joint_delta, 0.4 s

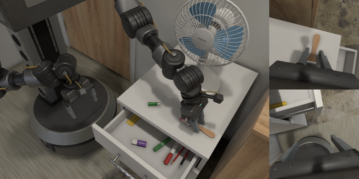R joints -7 8 -33 123 -15 -103 48, 326 -114 571, 21 0 -98, 0 -100 0, 110. L joints 51 -11 -20 35 2 -63 21, 755 79 615, 42 0 -91, 0 -100 0, 34. Torso joints 578. Camera 824 -401 1272, -42 53 -74, 78 63 1

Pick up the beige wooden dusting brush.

L501500500497500502500466
